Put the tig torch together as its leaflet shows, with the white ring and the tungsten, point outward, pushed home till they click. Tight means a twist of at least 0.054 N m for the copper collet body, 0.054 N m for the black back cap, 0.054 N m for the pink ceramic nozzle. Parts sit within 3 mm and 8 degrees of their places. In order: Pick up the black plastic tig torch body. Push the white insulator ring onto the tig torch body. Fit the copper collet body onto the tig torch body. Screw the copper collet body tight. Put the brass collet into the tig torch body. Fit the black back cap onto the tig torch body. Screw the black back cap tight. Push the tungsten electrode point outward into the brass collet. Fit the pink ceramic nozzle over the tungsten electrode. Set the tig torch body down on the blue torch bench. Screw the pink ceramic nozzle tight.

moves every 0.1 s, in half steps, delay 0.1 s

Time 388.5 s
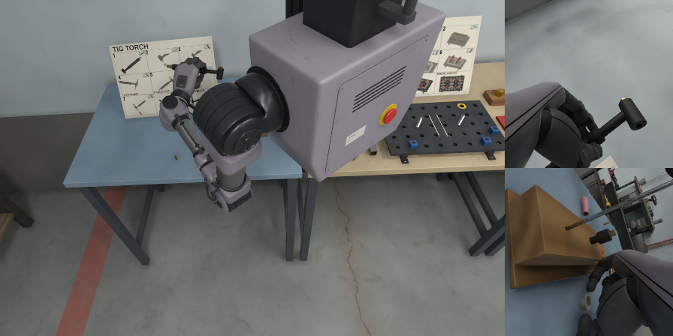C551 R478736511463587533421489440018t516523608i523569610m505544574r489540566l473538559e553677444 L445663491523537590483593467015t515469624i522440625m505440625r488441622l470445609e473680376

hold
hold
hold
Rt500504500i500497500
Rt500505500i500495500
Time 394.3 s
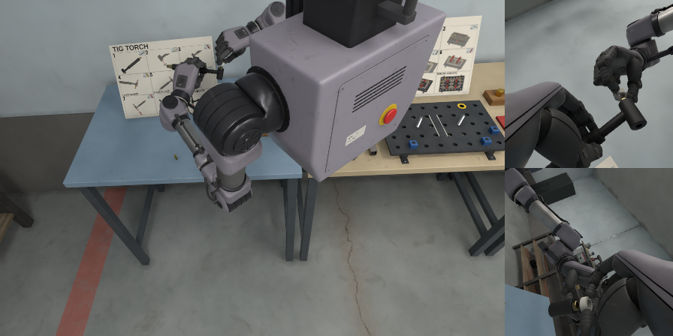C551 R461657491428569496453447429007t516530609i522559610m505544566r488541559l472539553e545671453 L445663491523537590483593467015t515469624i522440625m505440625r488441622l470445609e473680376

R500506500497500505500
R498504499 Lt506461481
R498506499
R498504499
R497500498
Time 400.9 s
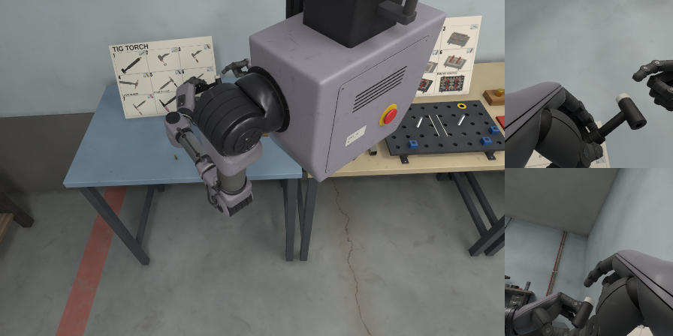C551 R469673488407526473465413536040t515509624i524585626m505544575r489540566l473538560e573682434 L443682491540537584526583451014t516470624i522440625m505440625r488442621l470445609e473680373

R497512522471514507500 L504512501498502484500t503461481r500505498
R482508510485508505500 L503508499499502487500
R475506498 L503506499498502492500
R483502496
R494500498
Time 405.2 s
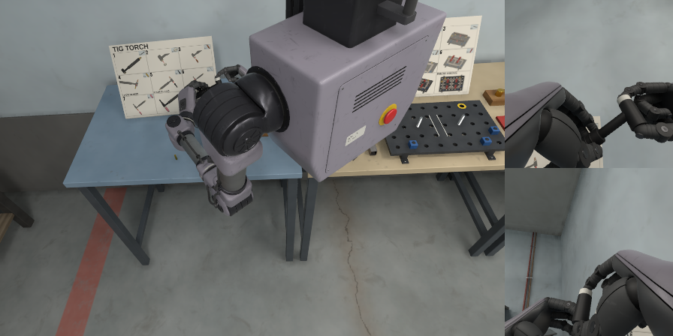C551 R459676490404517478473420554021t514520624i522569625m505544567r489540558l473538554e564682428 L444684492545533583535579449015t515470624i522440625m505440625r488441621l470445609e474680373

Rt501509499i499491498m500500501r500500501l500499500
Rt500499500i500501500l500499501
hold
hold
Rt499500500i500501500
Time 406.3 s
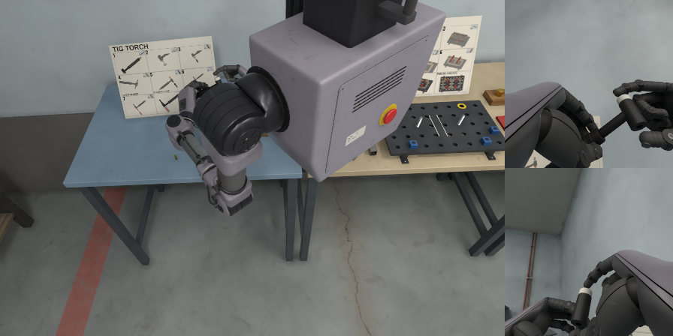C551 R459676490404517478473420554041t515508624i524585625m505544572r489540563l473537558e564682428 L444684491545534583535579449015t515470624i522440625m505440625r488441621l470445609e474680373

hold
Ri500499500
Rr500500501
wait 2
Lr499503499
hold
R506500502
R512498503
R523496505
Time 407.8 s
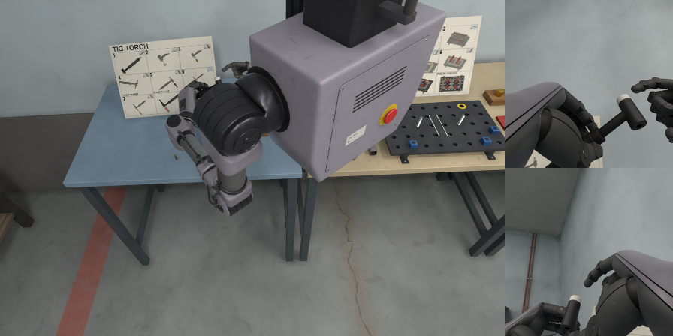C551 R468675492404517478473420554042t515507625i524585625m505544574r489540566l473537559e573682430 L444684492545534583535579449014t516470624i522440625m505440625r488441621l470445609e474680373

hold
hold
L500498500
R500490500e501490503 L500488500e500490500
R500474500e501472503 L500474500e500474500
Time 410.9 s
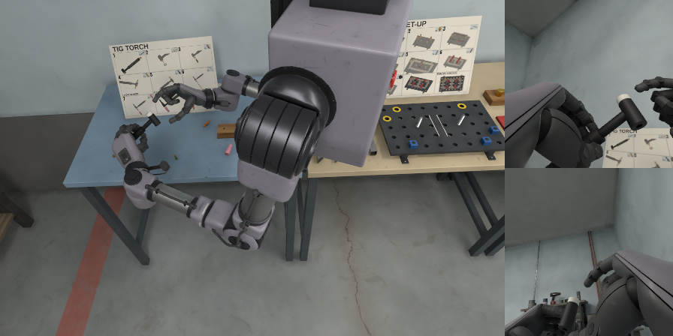C551 R418663440430517430449420531042t515507625i524585625m505544574r489540566l473537559e542671444 L398673426494534594557579475014t516470624i522440625m505440625r488441621l470445609e485669343

B500500583
B500500581
B500500582
Lt504461481r499502499 B500500579
B500500577
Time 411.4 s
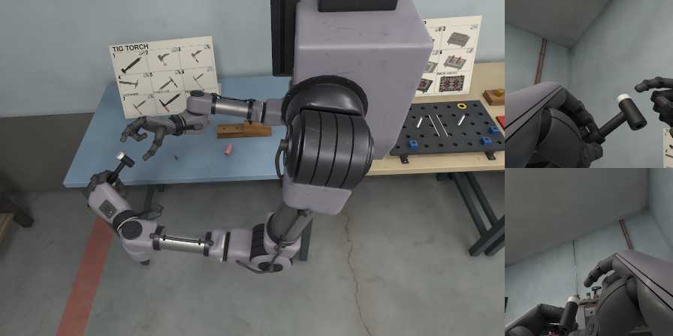C551 R405663401455517412442420514042t515507625i524585625m505544574r489540566l473537559e522671443 L390673381465534587561579494014t516470624i522440625m505440625r488441621l470445609e499669330

B500500576
B500500573
B500500566
B500500561
B500500559
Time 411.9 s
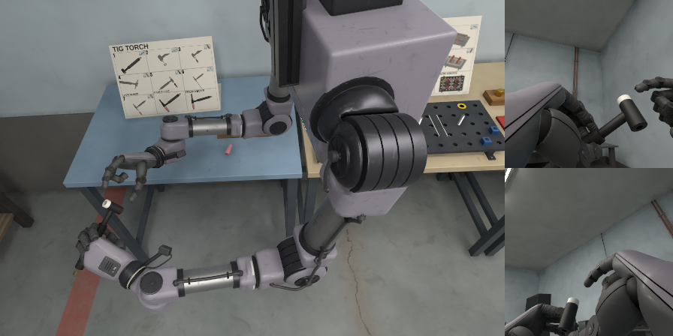C551 R404663365481517403440420497042t515507625i524585625m505544574r489540566l473537559e505671437 L395673342442534575561579511015t515470624i522440625m505440625r488440621l470445609e514669322

B500500553
B500500545
B500500539
B500500533
B500500527
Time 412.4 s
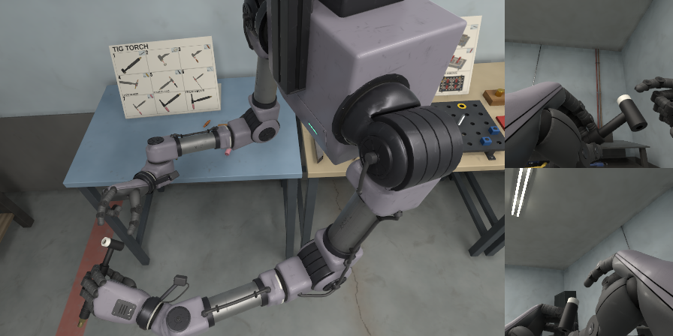C551 R409663341499517401441420487042t515507625i524585625m505544574r489540566l473537559e494671430 L405673317430534563558579522015t515470624i522440625m505440625r488440621l470445609e526669319

B500500519
B500500511
Lt506461481r499503499
Lr499503499
Lr499503499
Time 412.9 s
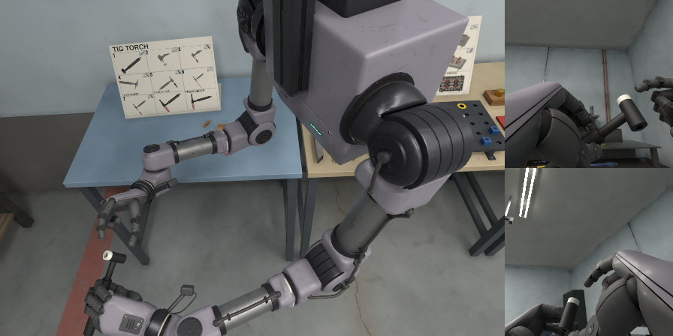C551 R411663335504517402442420483042t515507625i524585625m505544574r489540566l473537559e491671427 L408673311427534559556579525014t515470624i522440625m505440625r488440621l470445609e530669319

Lr499502499
Lr499502500
Lr499502500
Lr499503499
Lr499504499
hold
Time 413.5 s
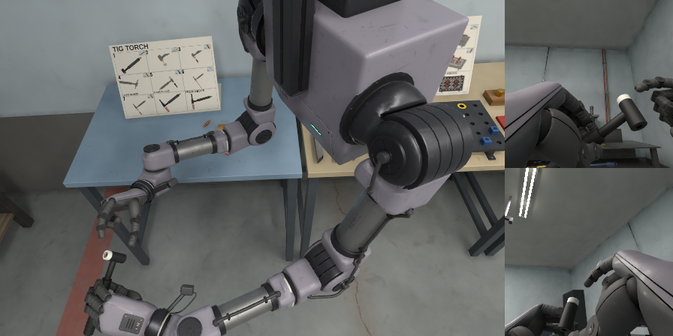C551 R411663335504517402442420483042t515507625i524585625m505544574r489540566l473537559e491671427 L408673311427534559556579525015t515470624i522440625m505440625r488440622l470445609e530669319

Lr499503499
hold
Rt500498500i500504501
Rt500491500i501510501
Rt500485500i501515500
Rt500484498i501515498
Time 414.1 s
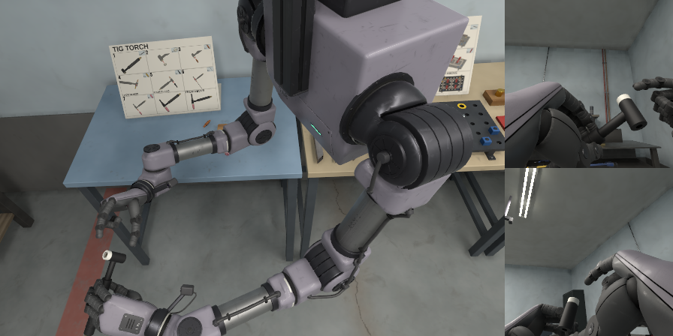C551 R411663335504517402442420483051t515502625i525593626m505544574r489540566l473537559e491671427 L408673311427534559556579525015t515470624i522440625m505440625r488441621l470445609e530669319

Rt500489498
hold
Ri500501500
hold
R501502506501500503500t500502501i499493502
R505514522509498511500t500505501i499490501 L502500504498502499500r499503499
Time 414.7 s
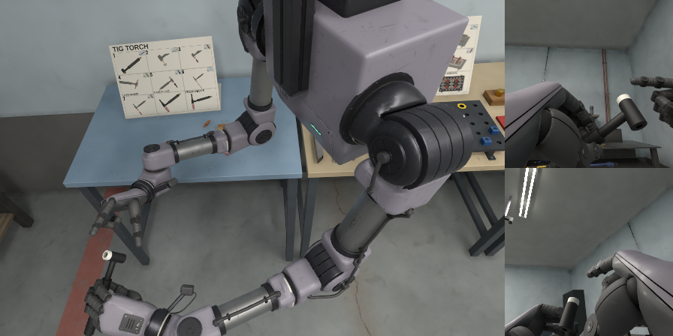C551 R411663335504517402442420483072t515488623i526605624m505544574r489540566l473537559e491671427 L408673311427534559556579525015t515470624i522440625m505440625r488441621l470445609e530669319

R509528542519494522500t500509501i499489500 L502502508498504496500r499503499
R512538561526490534500t500511501i499490498 L503502509498506496500r499503499
R515542575528486540500t500512501i499490494 L503500509498506496500r499503499
R520548593534482546500i499490490 L504502508496506495500r499503499
R522550605536478548500t500504497i499490487 L503506509497506493500r499503499
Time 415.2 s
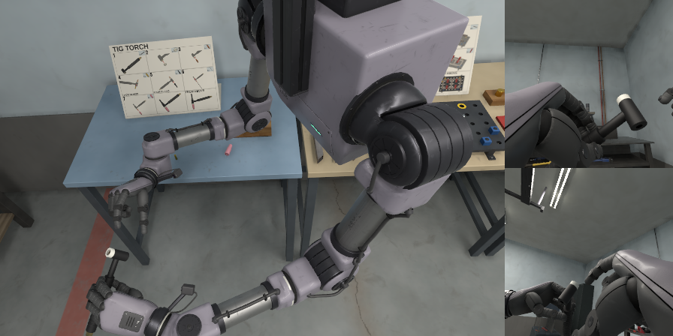C551 R414672348504536407465413465050t515501626i524588624m505544574r489540566l473537559e488669443 L409674313430537561559578521015t515470624i522440625m505440625r488441621l470445609e529669319

R523550611537472546500t500506492i499491490 L500508507500506493500r499503499
R521550610536470540500t500508488i499491495 L496510502501504491500r499503499
R517552612536470536500t500510486i499490498 L492516497502502489500t506461480r499503499
R516552614536470529500t500510490i499494499 L492520494505502489500r499503499
R514548613536472521500t500510495i499494499 L489520491507500490500r499503499
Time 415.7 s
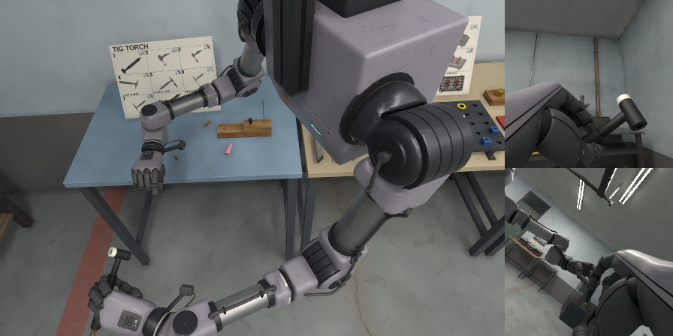C551 R420687379503567426512426433030t515513613i523571610m505544574r489540566l473537559e481656470 L409677314436542564566573519015t515470624i522440625m505440625r488441621l470445609e528669320

R510546612534472518500t501510499 L489518488506500492500r499503499
R508546618534474513500t501505500 L487520487507500490500r499502499
R506542614532478509500 L487520487507498490500r499502499
R504542618532480509500t500501500 L491522489507498490500r499502499
R504542618528482509500t500502500 L494522494507502490500r499502500
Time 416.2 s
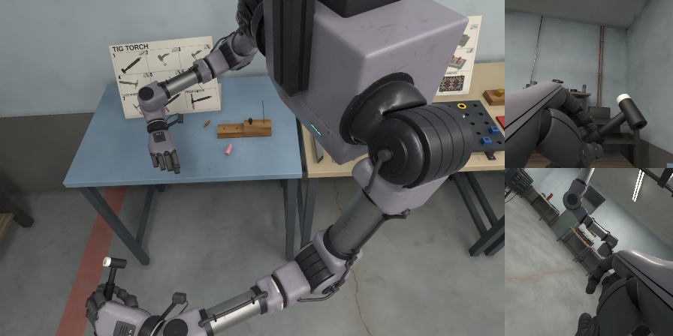C551 R424701412506588452540454421015t516524609i523566609m505544574r489540566l473537559e476643485 L406682311440543567573565523014t516469624i522440625m505440625r488441621l470445609e524667317

R504540618524486507500t500503500 L500518500504506491500r499502500
R504538620524488507500t500501499i500497500 L507514504500506493500r499502500
R508538623523488505500t500507497i499491497m500500498r500500497l500501498 L512510510498506496500r499503499
R511536622520488506500t500500499i500499500m500500501r500500499l500500501 L514506514497508498500r499504499
R513532621520488506500t499500501i500503501m500500501r500500501l500500501 L513502513497508498500r499504499
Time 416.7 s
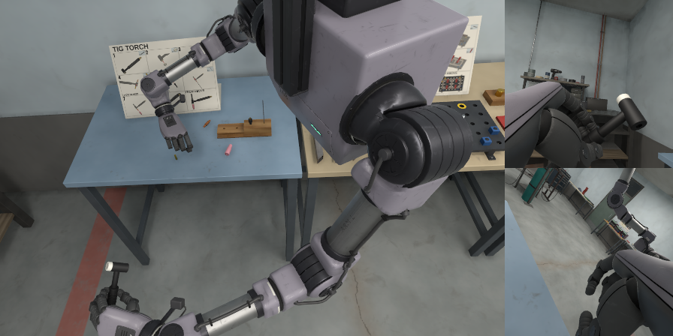C551 R425712446505597474554476419010t516528608i522562609m505544574r489540566l473538559e475632493 L407687312446546571578559521014t516469624i522440625m505440625r488440622l470445609e523667315

R514528620520490506500r500500502 L509500511496506499500r499503499
R518524622518490505500t500499501r500500501 L511500509496506499500r499503499
R520518619517490504500 L511500509497506498500
R520514611517490504500 L509500508498506499500
R518510600514490504500 L507502507498504499500
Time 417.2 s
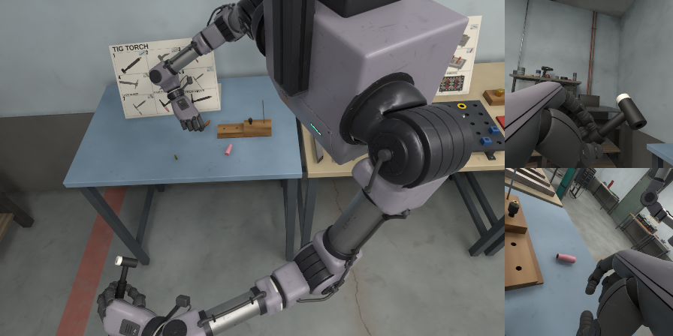C551 R430719480502600491563492422011t516528609i523565610m505544574r489540566l473538560e475625497 L410688315452549572580558514014t516470624i522440625m505440625r488441622l470445609e524667317

R515512579511492502500 L507502504498504499500
R514518559509494501500 L507500504497504501500
R507526526 L507500504
R502530504 L507500504498502499500
R501520496
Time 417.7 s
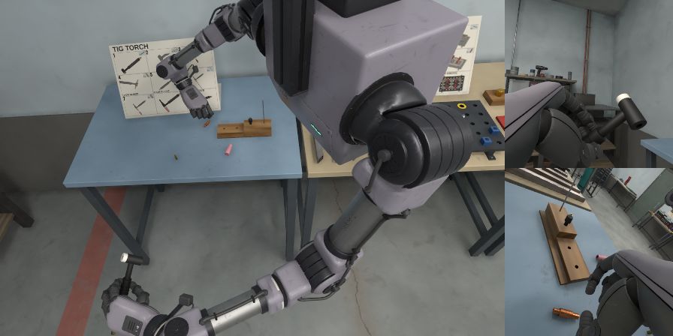C551 R434723500500600499568500426012t516528609i523565610m505544574r489540566l473538560e475627496 L412688317454551573581558510014t516470624i522440625m505440625r488441622l470445609e525668317

L500498500500502500500
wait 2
Lt505461481r499503499
Lr499503499
Lr499503499
L499498502r499503499
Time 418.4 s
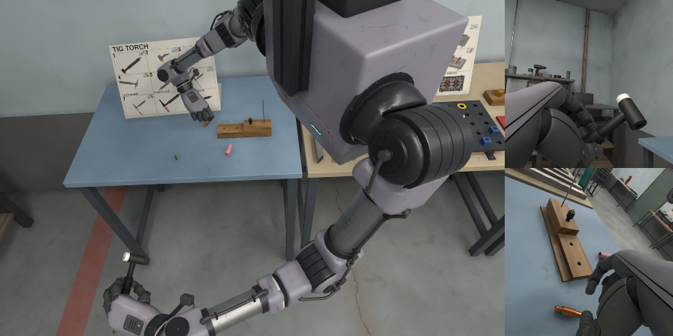C551 R434726499500600500568500426012t516528609i523565610m505544574r489540566l473538560e475630495 L413688317455551573581558509015t516470624i522440625m505440625r488441622l470445609e525668317

Lr499503499
Lr499503499
Lr499503499
Lr499503499
R500504500 Lr499503499
R500510500 Lr499503499
R499518502 Lr499503499
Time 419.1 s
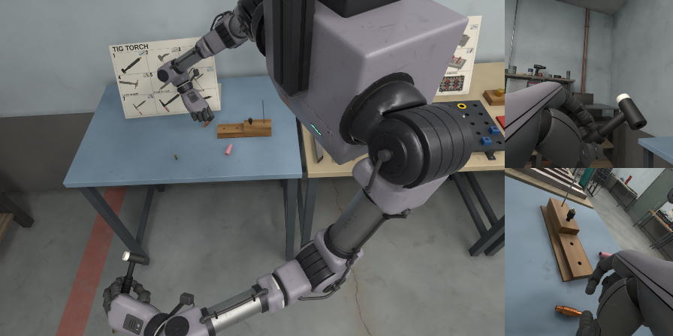C551 R434727499500600500568500426012t516528609i523565610m505544574r489540566l473538560e475630494 L412688317455551573581558509015t516470624i522440625m505440625r488441622l470445609e525668318

R501524503 Lr499503499
R500528500500498500500 Lr499503499
R500528500 Lr499503499
R500524500 Lr499503499
R502518501 Lr499503499
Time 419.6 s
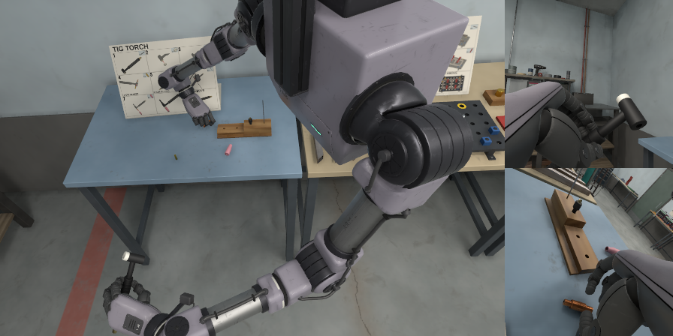C551 R434733500500600499568500427012t516528609i523565610m505544574r489540566l473538560e473637488 L413688317455551573581558509015t516470624i522440625m505440625r488441622l470445609e525668318

R500514500 Lr499503499
R500512500 Lr499503499
Lr499503499
R500502500 Lr499504499
Lr499504499
Lr499504499
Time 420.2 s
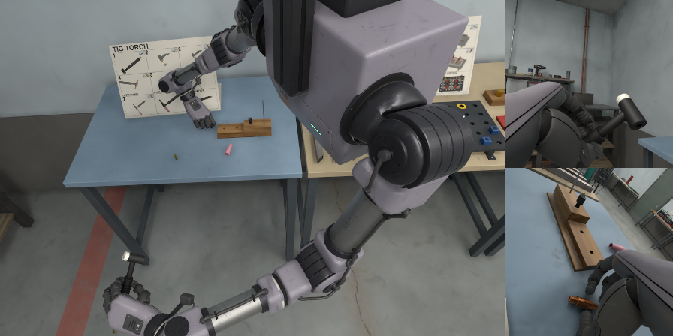C551 R434736500500600500568500427012t516528609i523565610m505544574r489540566l473538560e471641484 L413688317455551573581558509015t516470624i522440625m505440625r488441622l470445609e525668318

hold
hold
hold
R501500503
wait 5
R500502500
hold
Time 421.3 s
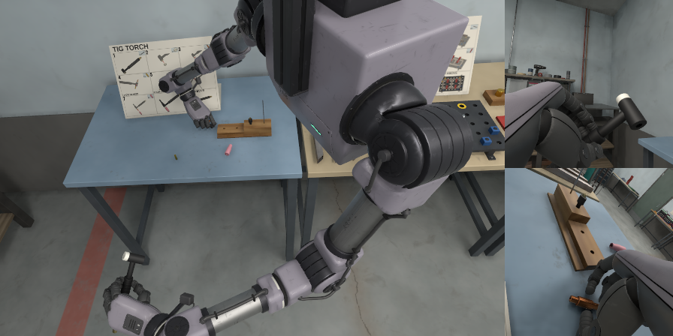C551 R434736500500600500568500427012t516528609i523565610m505544574r489540566l473538560e471641484 L413688317455551573581558509015t516470624i522440625m505440625r488441622l470445609e525668318

R498502499
hold
Lt504461481r499504499
Lr499504499
Rt500501500 Lr499504498
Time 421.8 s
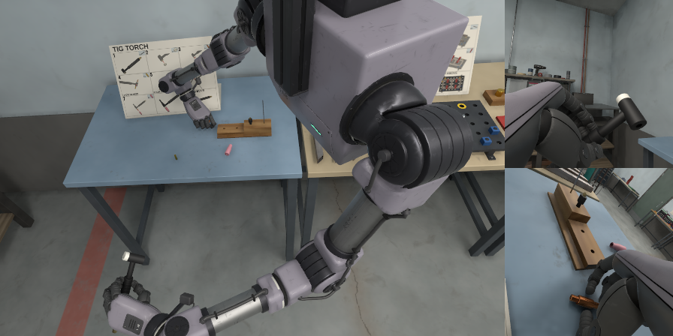C551 R434737500500600500568500427011t516528608i523565610m505544574r489540566l473538560e470641483 L413688317455551573581558509015t515470624i522440625m505440625r488441622l470445609e525668318

Rt500505500i500496500 Lr499505498
Rt500506500i500495500
Rt500504500 Lr499504499
R500502500i500495500
Rt500501500i500495500 Lr499504499
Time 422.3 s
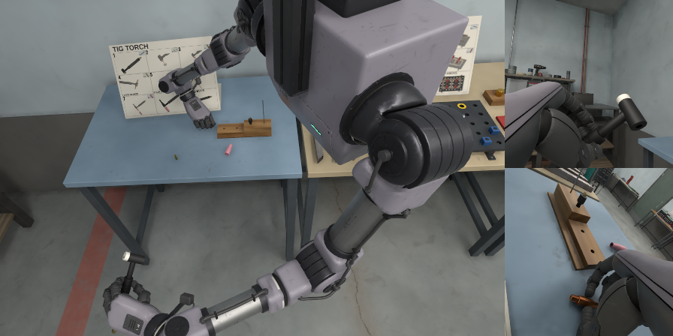C551 R434737500500600500568500427004t516533608i522560609m505544574r489540566l473538560e470641483 L413688317455551573581558509015t515470624i522440625m505440625r488441622l470445609e525668318

Rt500502500i500495500 Lr499505498
Rt500503500i500495500
Rt500500499i500499499
Rt500502498i500497498m500500498r500500498l500500498 Lr499504499
Rt501505497i500495496m500500497r500500497 Lr499504499
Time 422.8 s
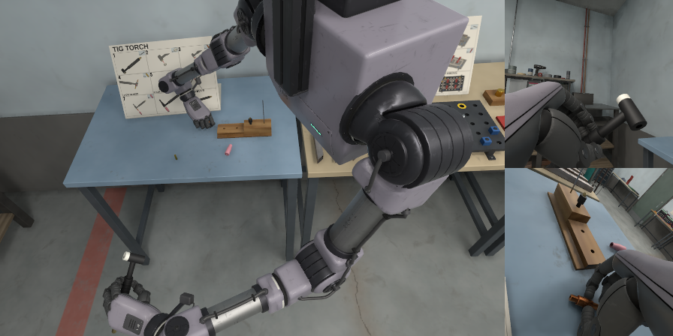C551 R434737500500600500568500427001t516533608i522556609m505544574r489540566l473538560e470641483 L412688317455551573581558509015t515470624i522440625m505440625r488441622l470445609e525668318

Rm500500497r500500497l500500497 Lr499504499
Rt501506498i500495498m500500497r500500497 Lr499505498
Rm500500497r500500497l500500498
Rm500500497r500500497l500500498
Ri500495498m500500497r500500497l500500498 Lt505461480r499504498
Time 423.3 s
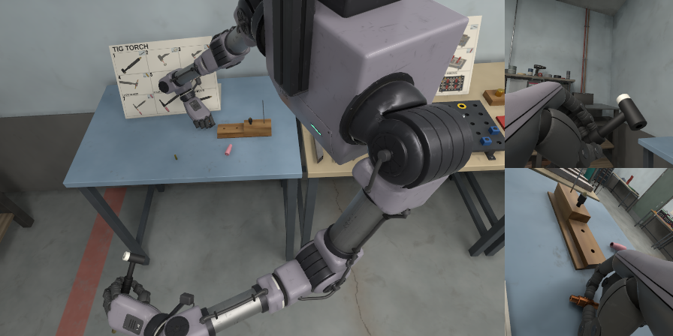C551 R434737500500600500568500427000t515535607i522555609m505544569r489540561l473538556e470641483 L413688317455551573581558509015t515470624i522440625m505440625r488441622l470445609e525668318

Rt501506498i499494497m500500497r500501497l500500498 Lr499504499
Lr499504499
R499488502m500500497r500501498l500501498 Lr499504499
R497472505502500501500 Lt506461481r499505498
R493462488501498498500
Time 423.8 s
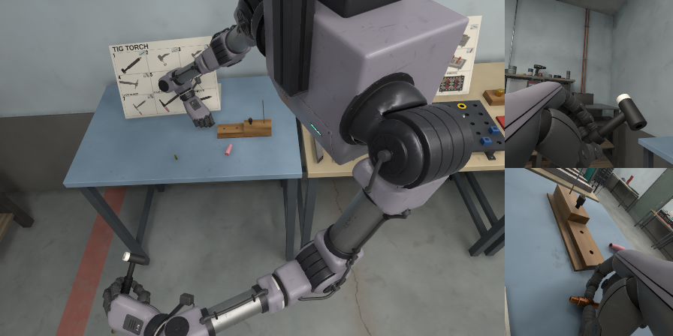C551 R434735500500600500568500427000t515535607i522555609m505544565r488541557l473538553e471640484 L413688317455551573581558509015t515469624i522440625m505440625r488441622l470445609e525668318

R491462458498498492500m500501498r500501499l500501499
R489462426498496489500 Lr499504499
R488462406500494486500 Lr499504499
R486458395501494484500r500501499l500501499
R484456386502494487500
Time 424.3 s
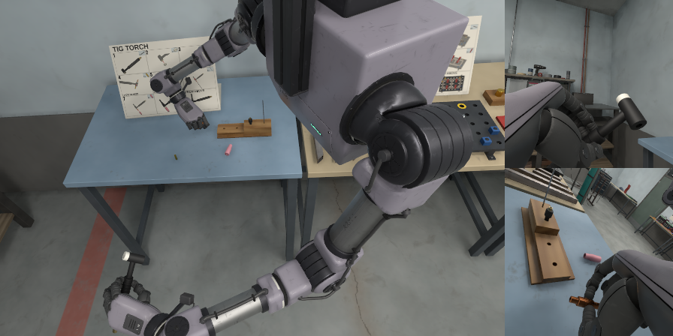C551 R432724483509600501571494429000t515535607i522555609m505545563r488542556l472539552e475635490 L413688317455551574581558509015t516470624i522440625m505440625r488441622l470445609e525668318

R485456385498494492500
R484460386493496496500
R481462384488498500500
R479464383485500505500
R477464382480500508500
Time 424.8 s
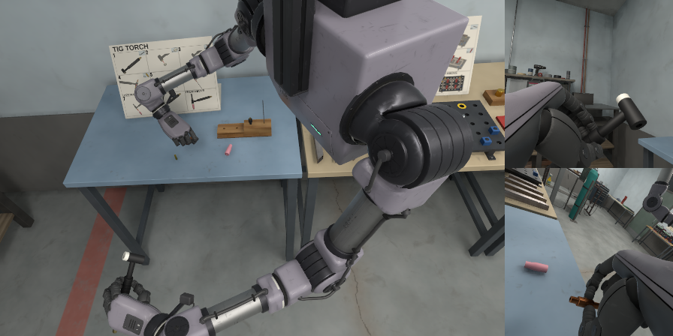C551 R427713451513599497573489433000t515535607i522555609m505545563r488543555l472540551e473641485 L412688317455551573581558509015t516470624i522440625m505440625r488441622l470445609e525668318

R477464386475502510500
R477462389473502508500
R479458390472502510500
R479458390472504510500
R480458389470506509500
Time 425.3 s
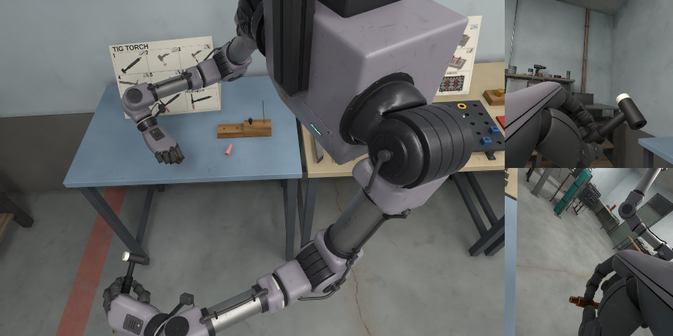C551 R420702419503597474574480436000t515535607i522555609m505545563r488543555l472540551e471648476 L412688317455551573581558509015t516470624i522440625m505440625r488441622l470445609e525668318

R481458391468510508500 Lt505461481r499504498
R482458390467512507500 Lr499504498
R483460388467514507500
R483460388468516505500 Lr499503499
R480460389469518503500
